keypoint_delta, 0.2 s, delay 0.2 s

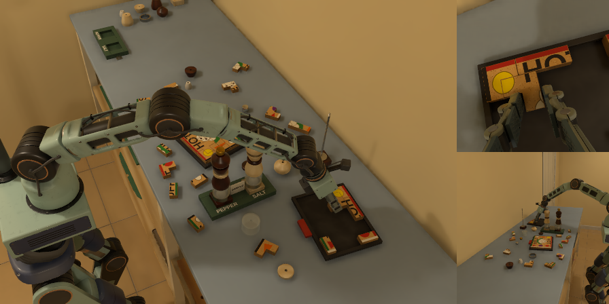R 309 1094 863, 43 89 15, 33 -1 -94, 30. Base. Camera 1135, 0 72 70, 100 0 0

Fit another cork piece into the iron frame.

R496470527486505500492505502
